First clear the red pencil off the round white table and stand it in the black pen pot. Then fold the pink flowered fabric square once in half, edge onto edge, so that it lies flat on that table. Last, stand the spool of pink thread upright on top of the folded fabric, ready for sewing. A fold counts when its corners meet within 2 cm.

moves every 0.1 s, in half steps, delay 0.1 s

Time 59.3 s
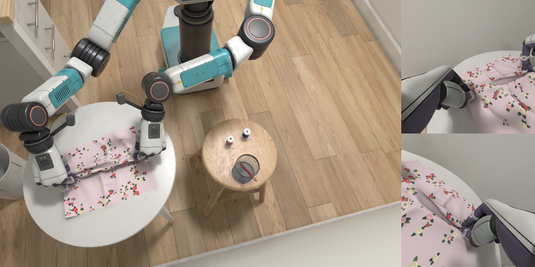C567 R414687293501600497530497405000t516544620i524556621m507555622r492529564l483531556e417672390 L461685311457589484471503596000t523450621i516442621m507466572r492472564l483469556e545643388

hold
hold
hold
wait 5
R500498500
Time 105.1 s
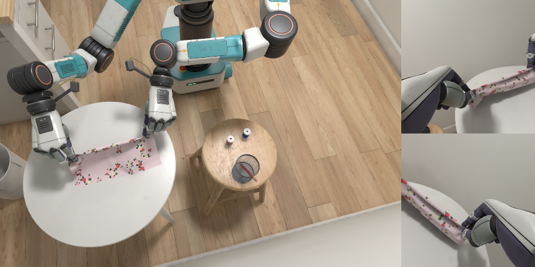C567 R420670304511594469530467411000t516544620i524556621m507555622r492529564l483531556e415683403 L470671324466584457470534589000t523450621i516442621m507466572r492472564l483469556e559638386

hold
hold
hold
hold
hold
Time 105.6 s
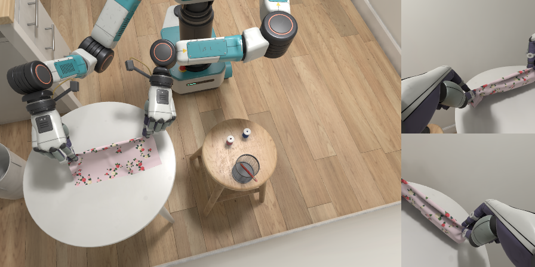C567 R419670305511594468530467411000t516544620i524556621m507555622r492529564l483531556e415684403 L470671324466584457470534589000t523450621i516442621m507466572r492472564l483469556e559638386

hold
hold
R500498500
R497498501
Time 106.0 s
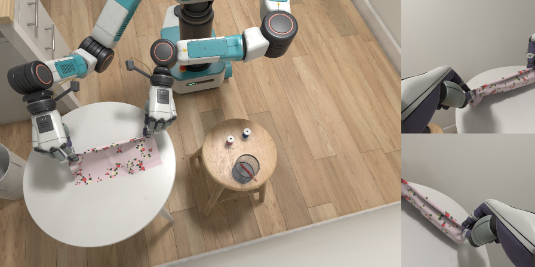C567 R420670305511594469530467411000t516544620i524556621m507555622r492529564l483531556e415684403 L470671324466584457470534589000t523450621i516442621m507466572r492472564l483469556e559638386

hold
hold
hold
hold
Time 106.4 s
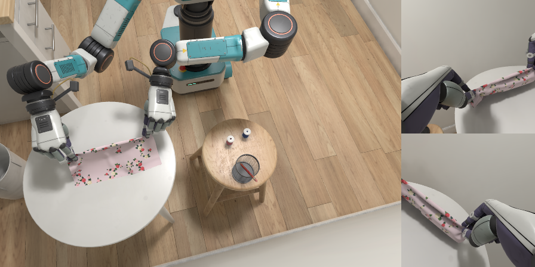C567 R419670305511594468530467411000t516544620i524556621m507555622r492529564l483531556e415683403 L469671324466584457470534589000t523450621i516442621m507466572r492472564l483469556e559638386

hold
hold
hold
R504486495496500498500 L503484497496500498500
R505472489490500498500 L507470490493500497500
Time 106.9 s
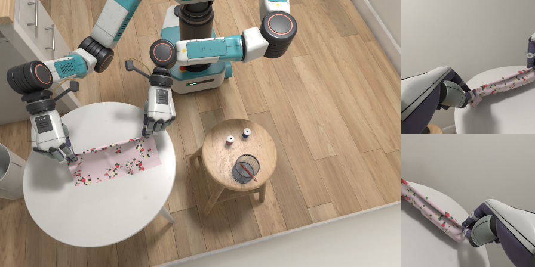C567 R419670305511594468530467411000t516544620i524556621m507555622r492529564l483531556e415683403 L469670324466584457471534589000t523450621i516442621m507466572r492472564l483469556e559638386

R508462482486500496500 L508460482486500496500e505476498
R509460475485500495500 L510458474484500497500e503474497
R511460466483500494500 L513458466484500497500e503478499
R514460458483500494500 L516458459482500496500e504482500
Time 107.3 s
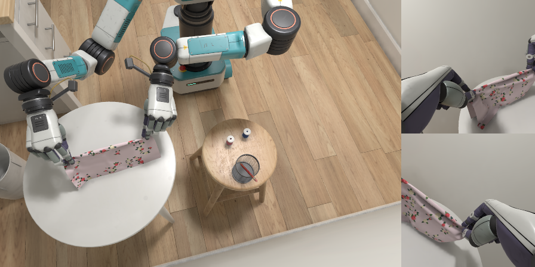C567 R421662299514590459529457414000t516544620i524556621m507555622r492529564l483531556e417682400 L471662318468580449471544585000t523450621i516442621m507466572r492472564l483469556e559633385

R518466451483500494500 L518464451480502495500e504486500
R519478443481500494500 L520476441482502496500e504506500
R522486437483500494500 L522486436484500497500e502524501
R524492436485500495500 L524492436485500495500
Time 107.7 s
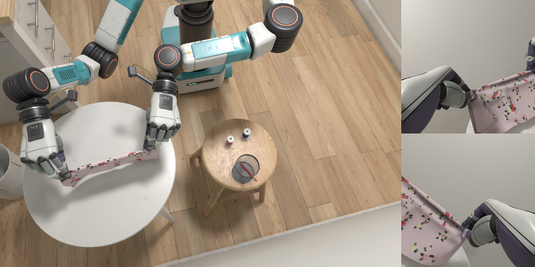C567 R425655288518583448526445421000t516544620i524556621m507555622r492529564l483531556e421680394 L475655307470573439474555579000t523450621i516442621m507466572r492472564l483469556e560631386

R521496444486500496500 L523496444486500496500
R516498455488500497500 L516498455488500497500
R511498470490500498500 L509500469492500499500
R506500481 L506500481494500499500
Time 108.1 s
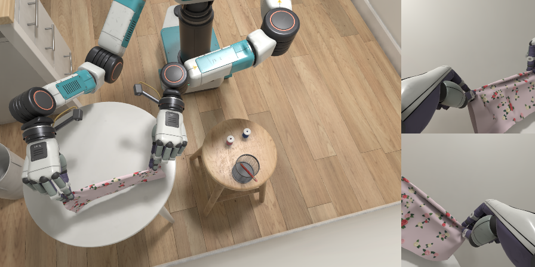C567 R429655276520578440525437426000t516544620i524556621m507555622r492529564l483531556e427677387 L479654295472568432476563574000t523450621i516443621m507466572r492472564l483469556e559635386

R501500494
R498498499498502499500
hold
L499498502
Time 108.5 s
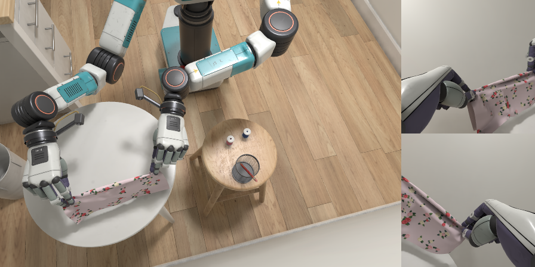C567 R430655274520576439524436427000t516544620i524556621m507555622r492529564l483531556e428677386 L480655293472567431476564572000t523450621i516443621m507466572r492472564l483469556e559635386

hold
hold
hold
hold
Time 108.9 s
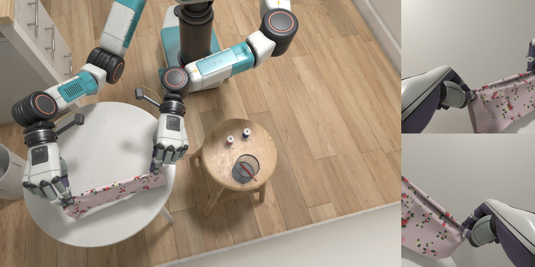C567 R430655274520576439524435427000t516544620i524556621m507555622r492529564l483531556e428677386 L480655293472567431476564573000t523450621i516443621m507466572r492472564l483469556e559635386

hold
hold
hold
hold
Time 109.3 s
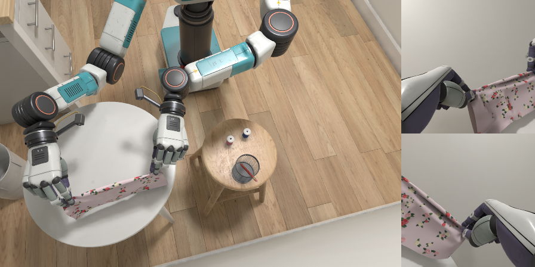C567 R430655274520576439524436427000t516544620i524556621m507555622r492529564l483531556e428677386 L480655293472567431475564573000t523450621i516443621m507466572r492472564l483469556e559635386

L500498500
hold
R499498502
L497498501
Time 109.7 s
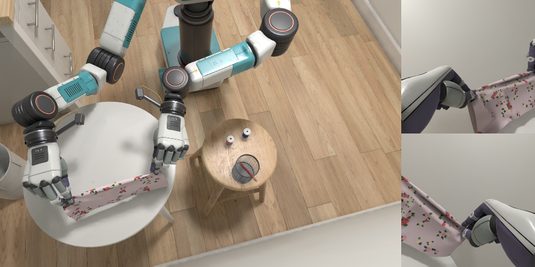C567 R430655274520576439524436427000t516544620i524556621m507555622r492529564l483531556e428677386 L480655293472567431476564573000t523450621i516443621m507466572r492472564l483469556e559635386

hold
hold
hold
R502498501500498500500 L504500502
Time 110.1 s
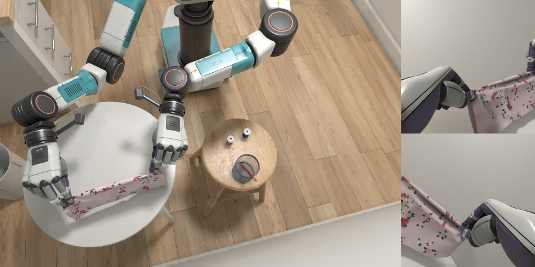C567 R430655274520576439524436427000t516544620i524556621m507555622r492529564l483531556e428677386 L480654293472567431476564573000t523450621i516443621m507466572r492472564l483469556e558635386

hold
L502498501
hold
hold
hold
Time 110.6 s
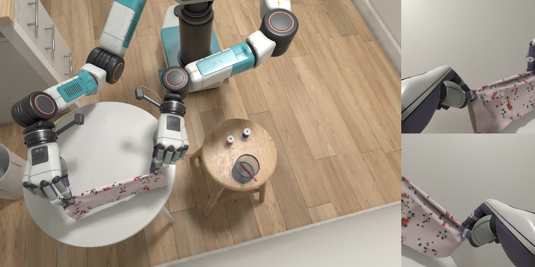C567 R430655274520576439525436428000t516544620i524556621m507555622r492529564l483531556e428677386 L480655293472567431476564573000t523450621i516443621m507466572r492472564l483469556e559636386

hold
hold
hold
R500498500
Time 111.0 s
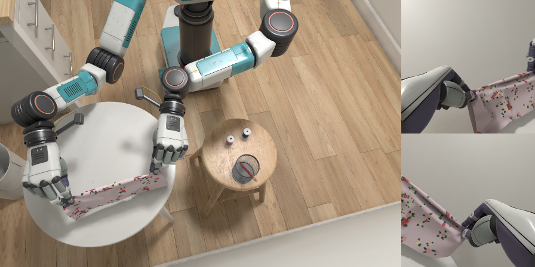C567 R429655274520576439524436428000t516544620i524556621m507555622r492529564l483531556e428677386 L480655293472567431476564573000t523450621i516443621m507466572r492472564l483469556e558636386

L500500500
R503498499 L502500501
L502498501
R502498501
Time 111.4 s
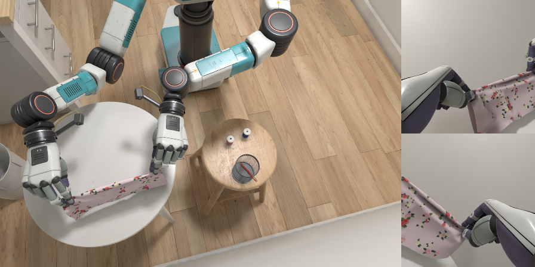C567 R430655274521576439525436428000t516544620i524556621m507555622r492529564l483531556e428677386 L480655293472567431475564572000t523450621i516443621m507466572r492472564l483469556e558636386

hold
hold
R497498503
hold
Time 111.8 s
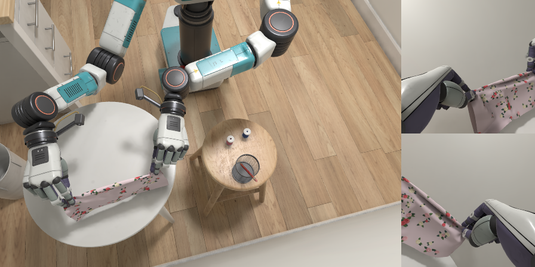C567 R430655274521576439525436428000t516544620i524556621m507555622r492529564l483531556e428677386 L480655293472567431475564572000t523450621i516443621m507466572r492472564l483469556e559636386

hold
hold
hold
hold
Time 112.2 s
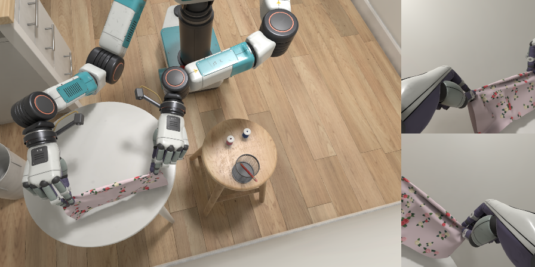C567 R430655274520576439525436428000t516544620i524556621m507555622r492529564l483531556e428677386 L480655293472567431476564573000t523450621i516443621m507466572r492472564l483469556e559636386

hold
hold
hold
hold
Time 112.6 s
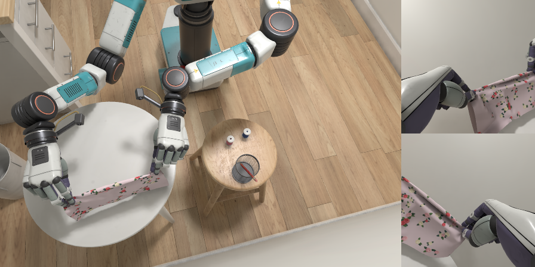C567 R430655274521576439525436428000t516544620i524556621m507555622r492529564l483531556e428677386 L480655293472567431475564572000t523450621i516443621m507466572r492472564l483469556e559636386

R499500502
R497498501
R497498501
hold
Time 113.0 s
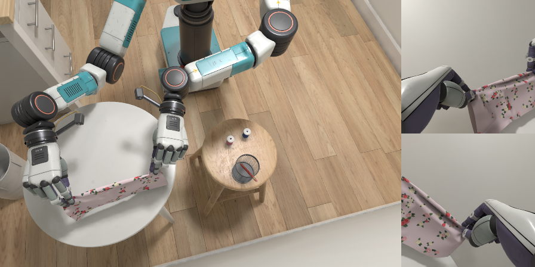C567 R430655274520576439525436428000t516544620i524556621m507555622r492529564l483531556e428677386 L480655293472567431476564573000t523450621i516443621m507466572r492472564l483469556e558636386

hold
hold
R504498502 L504498502
hold
L502498501
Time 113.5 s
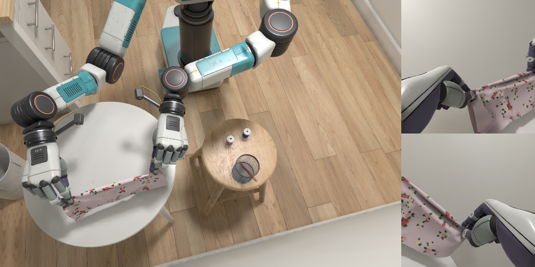C567 R430655274520576439525436428000t516544620i524556621m507555622r492529564l483531556e428677386 L480655293472567431476564573000t523450621i516443621m507466572r492472564l483469556e559636386

hold
R500498500
hold
hold
hold
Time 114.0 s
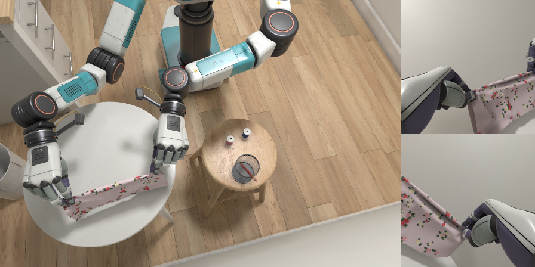C567 R430655274520577439525436428000t516544620i524556621m507555622r492529564l483531556e428677386 L480655293472567431476564573000t523450621i516443621m507466572r492472564l483469556e559636386

L499498502
hold
R503500499
hold
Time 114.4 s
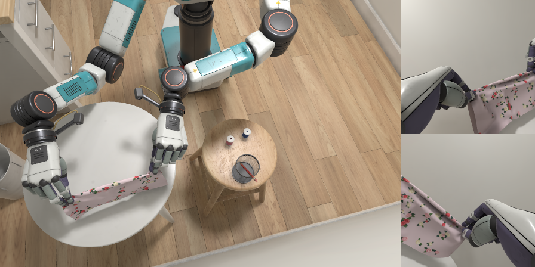C567 R429655274520576439524436428000t516544620i524556621m507555622r492529564l483531556e428677386 L479655293472567431476564573000t523450621i516443621m507466572r492472564l483469556e558636386

L502498501
hold
hold
R499498502
